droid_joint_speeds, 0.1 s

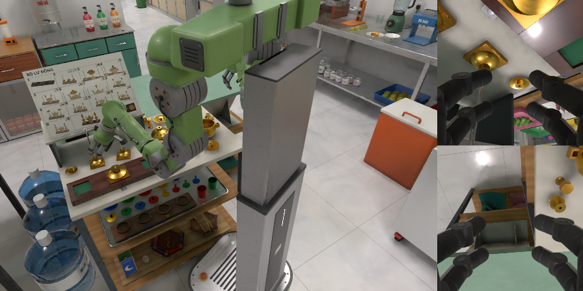R joints 44 -23 72 78 123 150 12, 390 -465 233, 22 -10 -97, 42 91 0, 45, tips 18 -31 147, 18 31 147, -18 30 147, -18 -31 147. L joints -3 -1 29 87 133 104 83, 596 230 134, 46 22 -86, -43 90 1, 35, tips 18 26 147, 18 -26 146, -18 -26 146, -18 25 147. Torso joints 774. Base. Camera -434 659 901, 51 -61 -61, -78 -63 -3

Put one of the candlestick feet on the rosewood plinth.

[0.00, 0.00, 0.00, 0.00, 0.00, 0.00, 0.00, 0.64, 0.000, 0.000, 0.000, 0.000, 0.000, 0.000, 0.000, 0.000, 0.000, 0.000, 0.000, 0.000, -0.18, 0.63, -0.38, -0.67, 0.03, -0.58, 0.58, 0.72, 0.000, 0.000, 0.000, 0.000, 0.000, 0.000, 0.000, 0.000, 0.000, 0.000, 0.000, 0.000, 0.000, 0.000, 0.000, 0.00]
